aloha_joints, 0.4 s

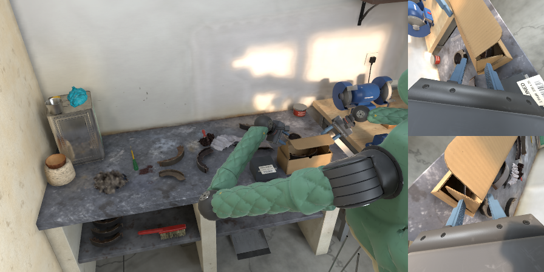R joints 44 64 -62 109 -89 42 -111, 734 -276 168, 30 64 -70, 50 52 69, 49. L joints 46 34 -55 105 -102 61 -99, 754 -22 216, 11 -72 -68, -43 58 -69, 41. Torso joints 826. Base. Camera -414 845 1209, 78 -28 -57, -36 -93 -4
[0.801, 0.587, -0.962, 1.828, -1.787, 1.070, -1.729, 0.37, 0.774, 1.112, -1.082, 1.906, -1.546, 0.737, -1.942, 0.45, 0.826, 0.000, 0.000, 0.000]

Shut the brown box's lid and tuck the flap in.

[0.759, 0.565, -0.925, 1.881, -1.848, 1.023, -1.395, 0.22, 0.771, 1.140, -1.069, 1.914, -1.512, 0.745, -1.964, 0.36, 0.826, 0.000, 0.000, 0.000]
